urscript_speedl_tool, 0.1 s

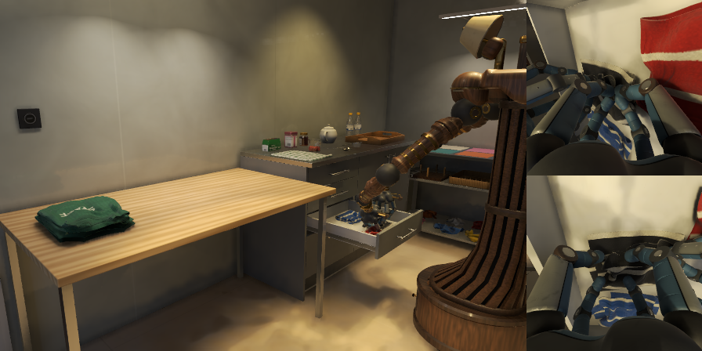R 770 791 2283, 0 100 0, -100 0 -2, 58, tips 0 -38 179, 39 0 179, 0 39 179, -40 0 179. L 709 810 2193, 48 72 50, 16 49 -86, 6, tips 0 14 174, 13 1 173, -1 -12 172, -9 4 171. Base. Camera 1319, 0 22 98, 100 0 0

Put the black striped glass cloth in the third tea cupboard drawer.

speedl(in_tool([0.011, 0.038, -0.001, 0.00, 0.00, 0.00]), a=5) # right
rq_move(211) # right
set_thumb([0.000, 0.025, 0.004]) # right
set_index([-0.015, 0.000, 0.009]) # right
set_middle([0.000, -0.015, 0.009]) # right
set_ring([0.019, 0.000, 0.009]) # right
speedl(in_tool([0.000, 0.000, 0.000, 0.00, 0.00, 0.00]), a=5) # left
rq_move(255) # left
set_thumb([0.000, 0.000, 0.000]) # left
set_index([0.000, 0.000, 0.000]) # left
set_middle([0.000, 0.000, 0.000]) # left
set_ring([0.000, 0.000, 0.000]) # left
set_base([0.000, 0.000, 0.00])
